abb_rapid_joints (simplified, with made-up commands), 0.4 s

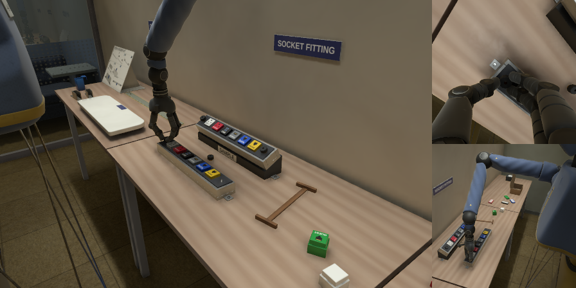R joints 97 -4 -131 100 -48 -1 -117, 611 148 853, 1 0 -100, 62 -79 0, 13, tips 0 -18 176, 15 19 178, -15 16 177. Torso joints 856. Base. Camera 92 -992 1396, 51 75 -43, 82 -58 -4
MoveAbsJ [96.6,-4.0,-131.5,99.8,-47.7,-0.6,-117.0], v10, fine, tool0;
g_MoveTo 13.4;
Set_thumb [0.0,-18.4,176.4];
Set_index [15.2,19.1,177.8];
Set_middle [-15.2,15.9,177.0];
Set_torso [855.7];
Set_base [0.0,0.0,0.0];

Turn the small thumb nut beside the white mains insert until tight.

MoveAbsJ [91.0,0.3,-123.8,98.6,-56.5,-4.2,-72.3], v80, fine, tool0;
g_MoveTo 0.2;
Set_thumb [0.0,2.6,167.4];
Set_index [15.2,2.7,171.9];
Set_middle [-15.2,2.6,171.6];
Set_base [0.0,-0.1,0.0];
